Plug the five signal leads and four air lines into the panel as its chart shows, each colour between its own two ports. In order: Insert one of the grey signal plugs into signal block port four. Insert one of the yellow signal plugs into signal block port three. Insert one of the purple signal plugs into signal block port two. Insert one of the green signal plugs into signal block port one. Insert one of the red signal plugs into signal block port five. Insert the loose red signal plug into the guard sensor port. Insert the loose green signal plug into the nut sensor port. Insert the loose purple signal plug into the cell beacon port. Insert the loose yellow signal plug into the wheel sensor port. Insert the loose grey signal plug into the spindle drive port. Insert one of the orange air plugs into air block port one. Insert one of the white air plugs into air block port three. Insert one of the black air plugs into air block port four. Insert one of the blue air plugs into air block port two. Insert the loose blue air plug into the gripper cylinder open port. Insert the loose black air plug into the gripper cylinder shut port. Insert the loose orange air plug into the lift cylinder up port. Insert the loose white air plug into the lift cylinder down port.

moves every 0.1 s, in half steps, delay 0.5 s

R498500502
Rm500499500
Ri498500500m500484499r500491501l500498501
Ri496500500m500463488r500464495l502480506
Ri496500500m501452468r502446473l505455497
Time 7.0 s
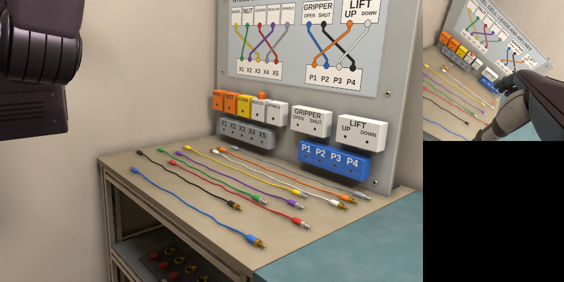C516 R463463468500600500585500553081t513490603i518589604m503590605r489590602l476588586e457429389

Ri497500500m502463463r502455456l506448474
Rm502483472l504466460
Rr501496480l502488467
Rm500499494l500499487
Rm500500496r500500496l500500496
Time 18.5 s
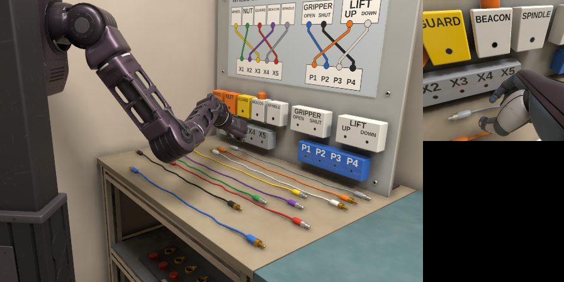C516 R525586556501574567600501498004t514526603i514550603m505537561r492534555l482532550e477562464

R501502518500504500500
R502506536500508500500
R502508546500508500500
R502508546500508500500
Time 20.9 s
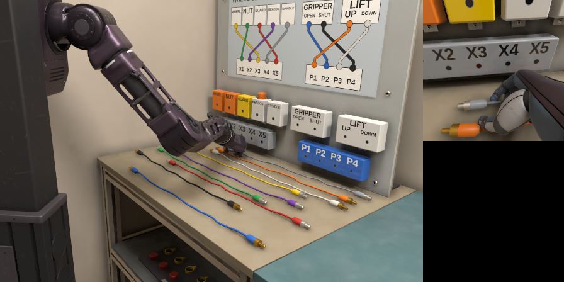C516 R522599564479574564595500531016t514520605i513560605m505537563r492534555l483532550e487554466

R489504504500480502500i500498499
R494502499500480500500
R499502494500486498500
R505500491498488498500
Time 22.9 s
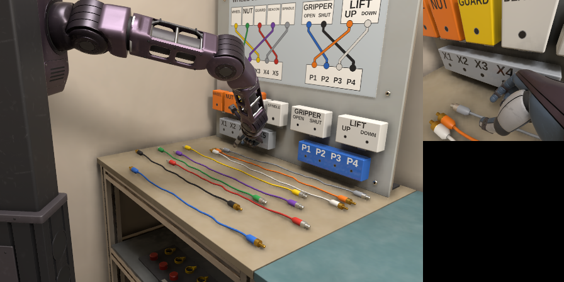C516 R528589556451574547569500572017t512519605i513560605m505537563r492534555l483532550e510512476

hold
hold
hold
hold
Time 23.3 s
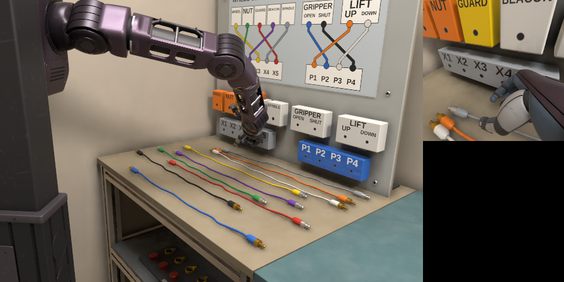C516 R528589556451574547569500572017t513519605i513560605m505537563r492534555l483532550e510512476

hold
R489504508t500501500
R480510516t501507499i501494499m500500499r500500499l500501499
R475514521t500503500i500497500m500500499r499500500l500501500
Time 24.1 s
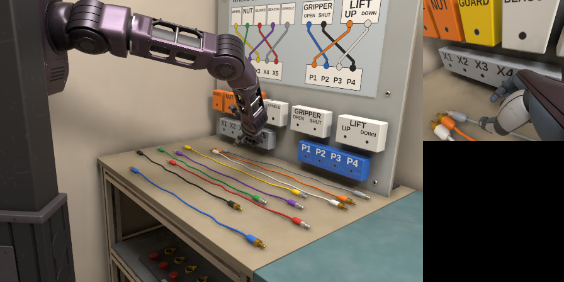C516 R527590558451574547569500572015t513520604i513559605m505537563r492534555l482533550e510513477

R478514516
R484514513
R488512510
R487512508
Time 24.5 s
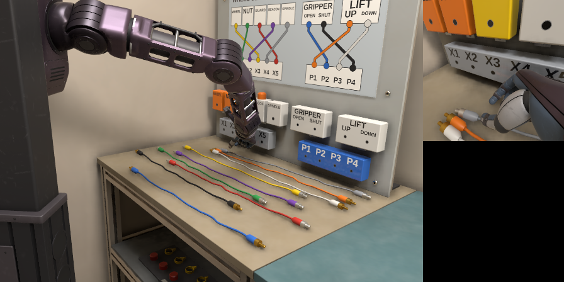C516 R522593562451574546570501572009t513524604i513555605m505537562r492534555l482533550e508516480

R489512508
R489512508
R489512508
hold
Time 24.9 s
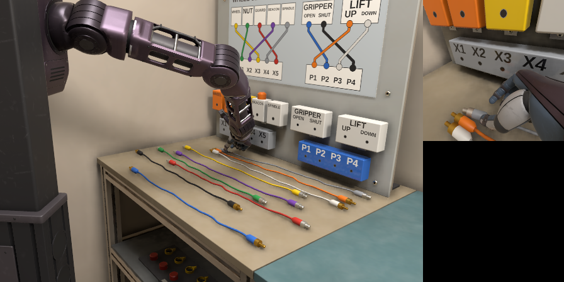C516 R519596565451574546570501572012t513522605i513557605m505537563r492534556l482532550e507519482

hold
hold
Rt499506500i500495500
hold
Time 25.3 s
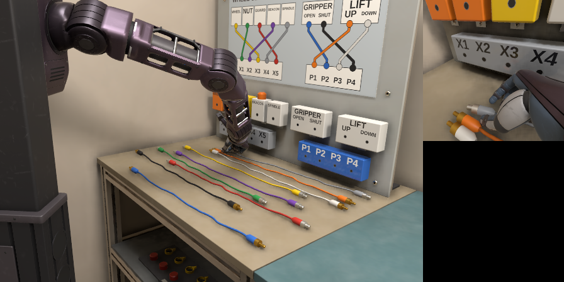C516 R518598567451574546570501572012t513522605i513557605m505537563r492534556l482532550e506522484

R496502499500500498500t499507500i500494500
Rt499507500i500494500
Rt499506500i501494500
Rt499506498i501494498m500500499r500500499
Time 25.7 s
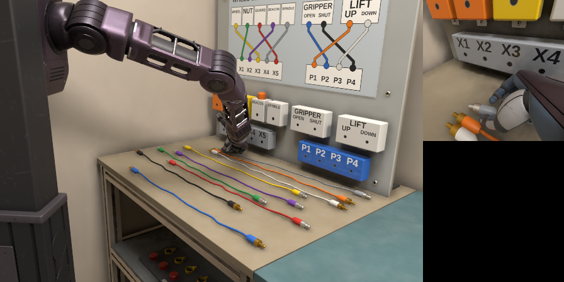C516 R518599567451574547570501572012t513522605i513556606m505537563r492534556l482532550e506522484

Rt500513494i502486494m500500497r500500498l500501498
Rt501521490i504480490r500500497l501500498
R496500501t501522490i504480491m500500497
R496498501t501522491m500500497r500500498l501500498
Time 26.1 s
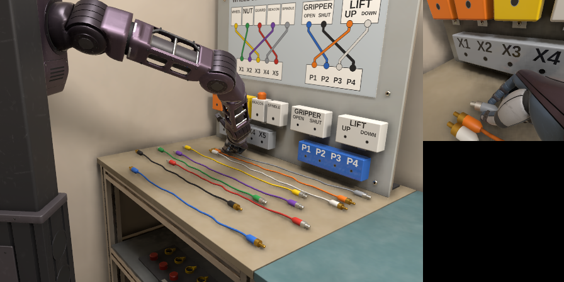C516 R518598567452574547570500572004t514528606i513552606m505537563r492534556l482532550e506522483

R498496498r500500498
Rt500515495i502486495m500500497r500500498l500500498
Rt500510497i502491497r500500498l500500498
Rm500500497r500500498
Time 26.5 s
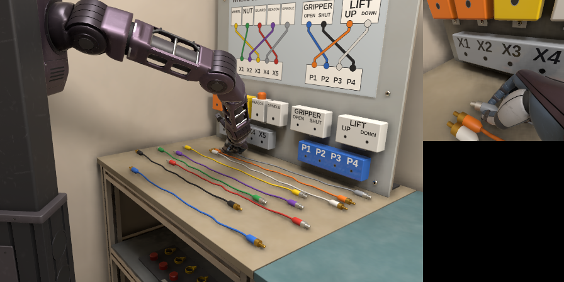C516 R517599567452574547570500572002t514529604i513550605m506537560r492534553l482533548e506522483

Rr500500498l500501498
Rm500500498r500500498
hold
R496498501m500501498r500501498l500501499
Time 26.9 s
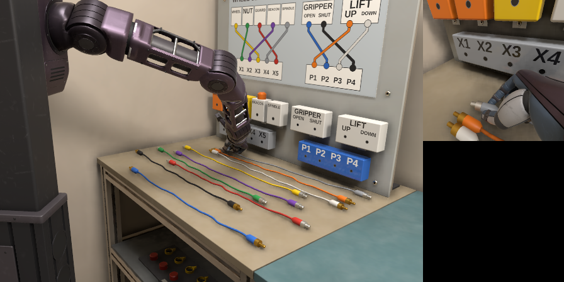C516 R517598567452574546570500572003t513529604i513550605m506537557r492533551l482533546e506522483

hold
hold
hold
hold
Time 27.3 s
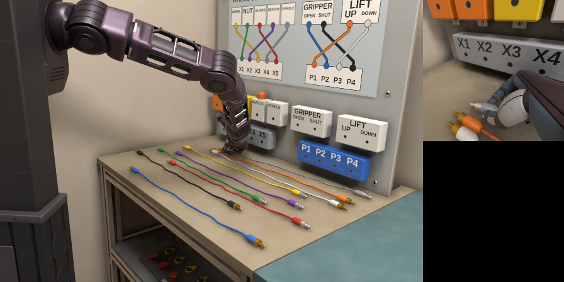C516 R518598567452574546570500572003t513528605i514551605m506537554r492533549l482534544e506522483

Rr500501499l500501499
hold
hold
hold
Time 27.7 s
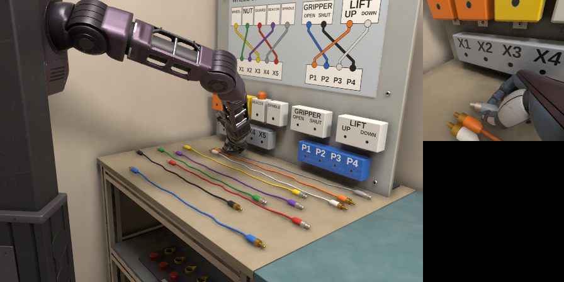C516 R517598567452574546570500572003t513528605i514551605m506538553r492534548l482535543e506522483

hold
hold
hold
hold
R495472497501504504500
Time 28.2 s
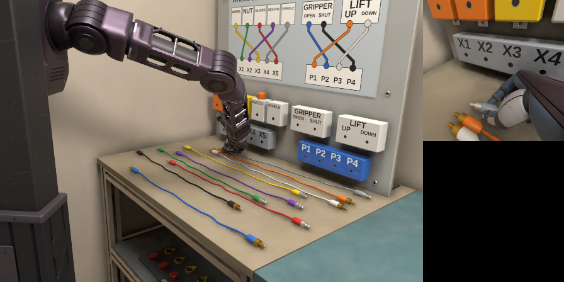C516 R517598567452574546570500572003t513528605i514551605m506538553r492535547l482535542e506522483

R491450495499510506500t502514496i501488496r499501500
R491450494497516509500t502514495i501487495
R487466494496516513500t503517494i503484494
R487472494497518515500t502520492i503481492
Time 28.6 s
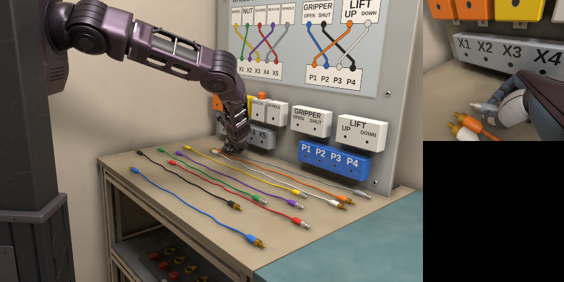C516 R517598567452574546570500572003t513528605i514551605m506538553r492535547l482535542e506522483

R487474494498520513500t502518493i503483493
R488474492498520513500t501515495i502485495e497522460
R486468492497528519500t501518493i503482493e498516464
R484464489497540527500t501513495i502487495e498510466
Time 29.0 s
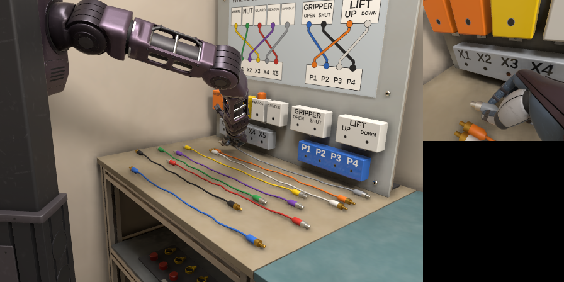C516 R517591566452573549575504566003t514529605i513551605m506538553r491536547l482536542e508519476

R485462486495552529500t501515495i503485495e498506468
R485466484495556531500t501518493i503482493e497506474
R487474484498556533500t502521491i504480491
R491482483498556533500t502523490i504477489
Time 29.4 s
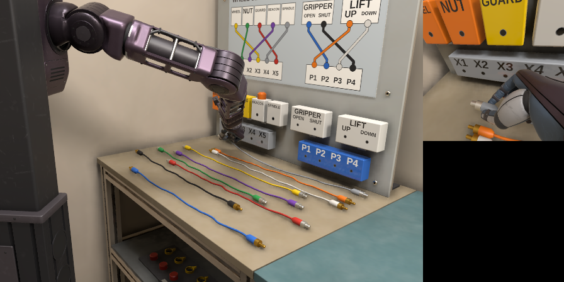C516 R515586565452569554582514555003t514529604i513551605m506538553r491536547l482535542e508522468

R495488483498556533500t503526488i505474487
R499492482497556531500t503528486i506472485
R503498483499558529500e479546496
R509506482501558528500e465568498
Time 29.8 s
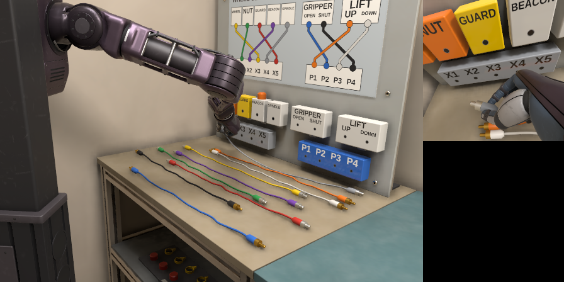C516 R512579563460562568591533523002t514529604i513551605m506538553r491536547l482535542e507524463

R515512483501558526500t502528486
R524518486502560524500
R537526489502560522500
R548536496502560522500t502525489i505475488
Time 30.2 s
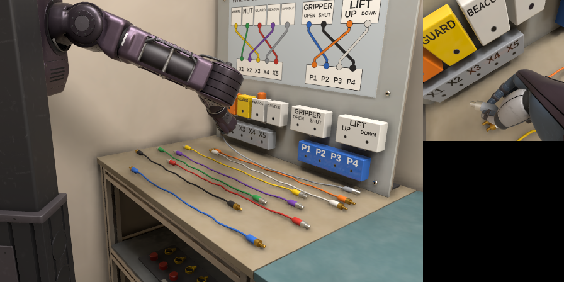C516 R512576559476556580584553487002t514530604i513550605m506538553r491536547l482535542e505530461

R556540504503552518500t502522491i504478490
R553538515502536510500t502525489i505475488
R539526513501518504500t503528487i506473486
Rt503529486i505472485
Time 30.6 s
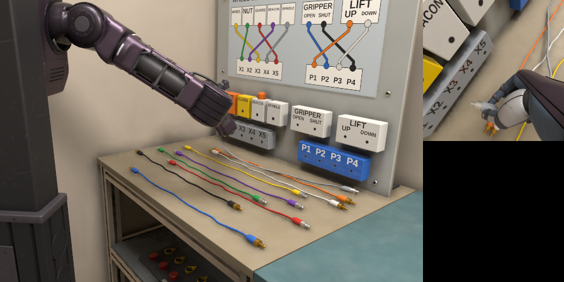C516 R517579556501553585561567458002t513530604i513550605m506538553r491536547l482535542e498541463

R502500502
Rt502521491i504479491
Rt501514495i502486495
hold
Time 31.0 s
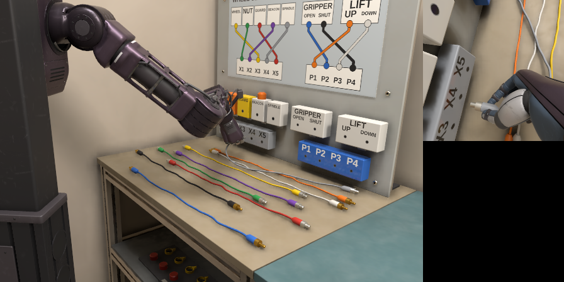C516 R529587557522553582538573443002t513530604i513550605m506538553r491536547l482535542e494547471

R500498502
R503498506500502500500
R506496509500504500500
R506496509500504500500
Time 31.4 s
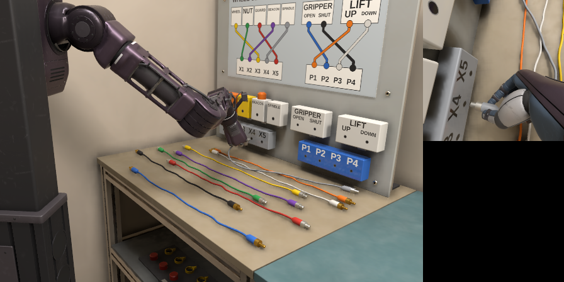C516 R530587558523553582537573443002t513530604i513551605m506538553r491536547l482535542e494547472

R507498507
R507498507
R505500505
R503500504
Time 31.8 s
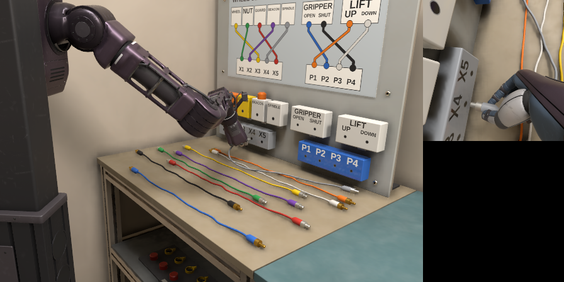C516 R531587559523553582536573443003t513529604i513551605m506538553r491536547l482535542e494547473

Rt502516494i503484494
R500498502t503518493i504481492
Rt503521492i504478491
Rt504524489i503474488
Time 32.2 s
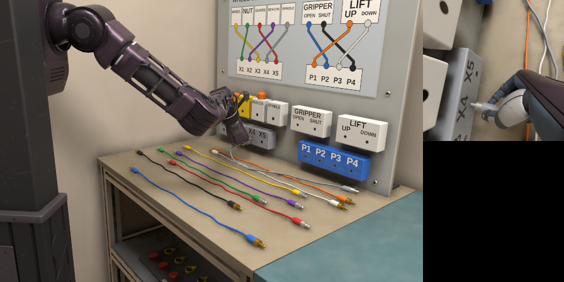C516 R533587560524553581535573442002t512529604i513551606m506538553r491536547l482535542e493547475

Rt504526487i499473486
Rt505527487i503471485
Rt505520492i504478491
Rt503513496i502485495
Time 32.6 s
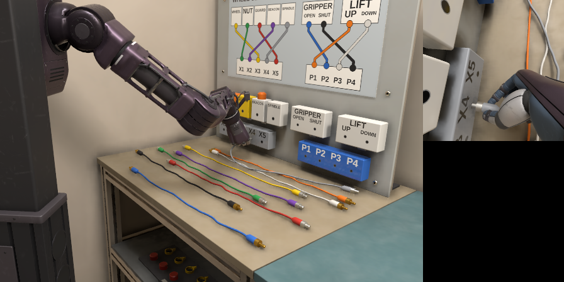C516 R533587560524553581535573442002t512530604i519551606m506538553r491536547l482535542e493547475

Rt504513496
hold
hold
hold
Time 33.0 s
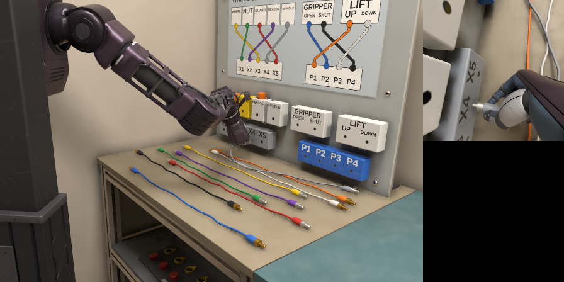C516 R533587560524553581535573442001t510531604i513551606m506538553r491536547l482535542e493546475

hold
hold
R503498504
R505496505
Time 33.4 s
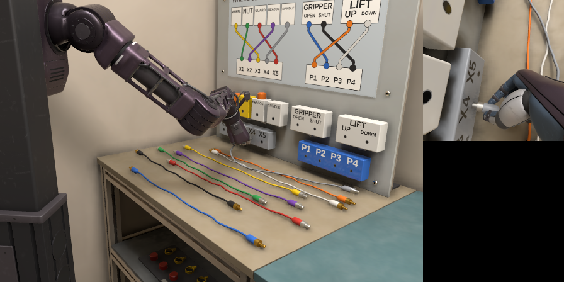C516 R533587560524553581535573442003t510529604i513551606m506538553r491536547l482535542e493546475

R506494509t503516494i503484494
R508496509t504519493i504481492e506492509
Rt504522491i504477490
R503496508t505524490i503474488
Rt506525488i500472486
Rt507527486i503470484
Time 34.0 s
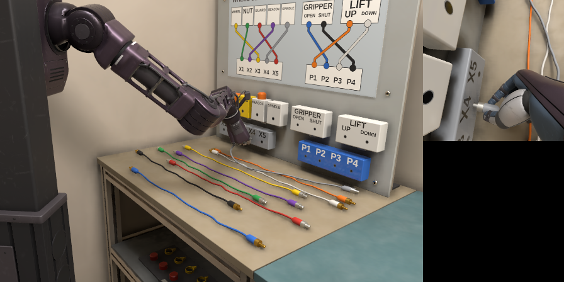C516 R534587561524553581535573442002t510530604i513551606m506538553r491536547l482535542e494546476

hold
hold
R503496508
R506494511
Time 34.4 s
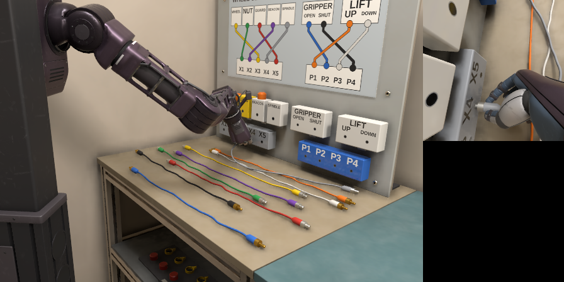C516 R535587561524553581535573442001t508532604i515552606m506538553r491536547l482535542e494545477

R508494513
R509494517
hold
hold
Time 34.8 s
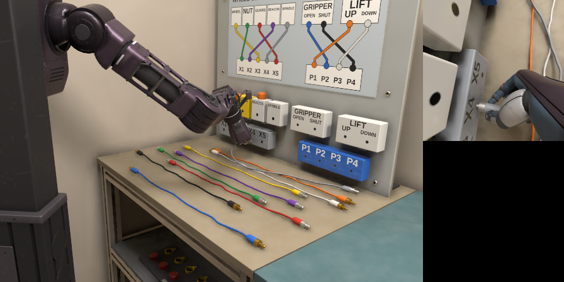C516 R535586561524553581535573442000t507532603i513552606m506538553r491536547l482535542e494545477

hold
R507494517
R509494519
hold
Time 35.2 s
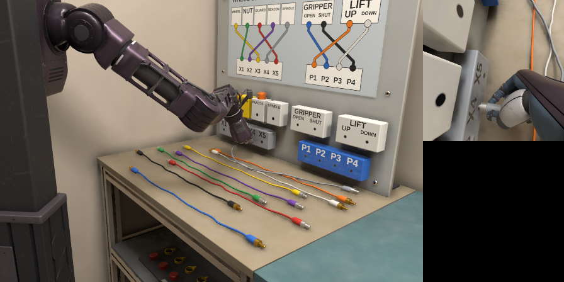C516 R535586562524554581535573441000t506533603i513553606m506538553r491536547l482535542e494545478

hold
R501498508
R498502502
R496504499
R493506495
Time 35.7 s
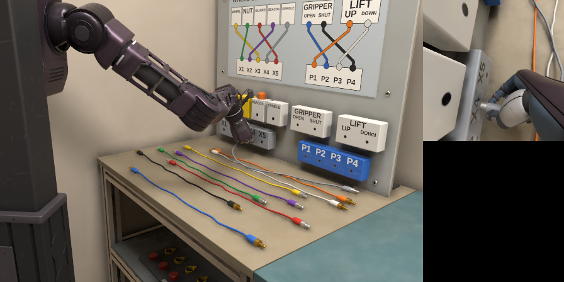C516 R536586562524554581535573441000t507533603i513553606m506538553r491536547l482535542e494545479

R493504495
hold
hold
Rt507528487
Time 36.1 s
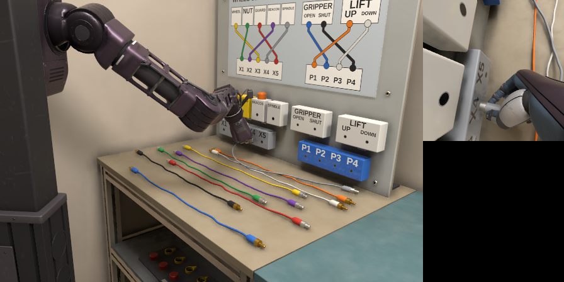C516 R536586562524553581535573442000t508532603i513552606m506538553r491536547l482535542e494545478

Rt506519492i504478490m500500502r500500501l501499502
Rt504502498i500495497m500499504r500499503l501497503
Rt504490501i500507500m500498507r500498507l500499505
R496500499t504489501i500510500m500499507r500499504l500499506
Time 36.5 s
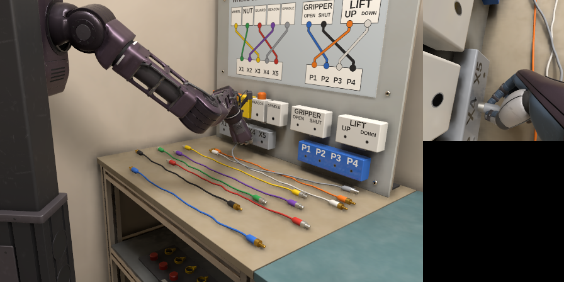C516 R535587562524553581536573442001t509531604i514551606m506538553r491536547l482535542e494546477

Rt503489501i500510501
Rt501494500i500505500m499501503r500500502l501499502
Rt500499500i500501500l500500501
hold
Rm500500501r500500502
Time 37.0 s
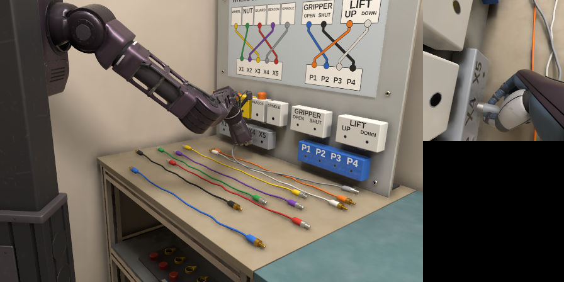C516 R535587562524553581536573442010t512524604i513556605m506536559r491534552l482534547e494546477

hold
hold
R497496496
R492484477500496498500
R488470457499492496500
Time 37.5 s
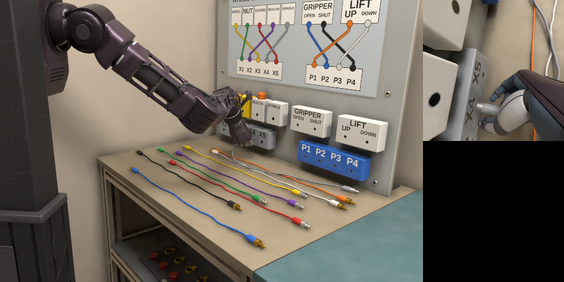C516 R535587562524553581535573442017t513519605i513560605m505537562r491534555l482533550e494546477

R482454456500480490500e529468434
R476446470499466484500
R472458493498454476500
R473476511497446472500e505490473
R475490521497444470500e501498484
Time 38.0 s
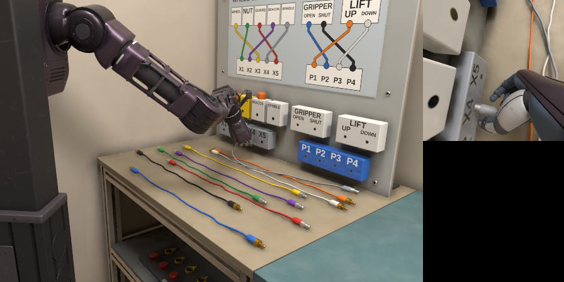C516 R534584558523553582538573443017t513519605i513560605m505537562r491534556l482533550e496544471

R472498523497444470500e506490487
R469502522497446470500
R463506521499444470500
R457508520499444470500
